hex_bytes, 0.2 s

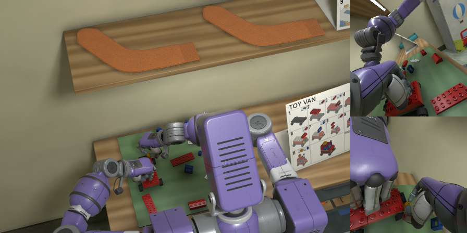R -101 1516 927, -2 100 -2, -89 -1 45, 3, tips 18 33 107, 18 58 108, 6 44 63, -10 42 56. L -95 1505 817, 21 97 11, -87 24 -43, 0, tips 21 -44 80, 17 -47 124, 6 -44 74, -10 -40 66. Base. Camera 2361, 0 81 59, 100 0 0

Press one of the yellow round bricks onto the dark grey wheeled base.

80D7FE834800800800FFF7EF7FC7FF80080080080080D7F480080C801800800800800800800FFF800800800800800800800800800800800800800800800
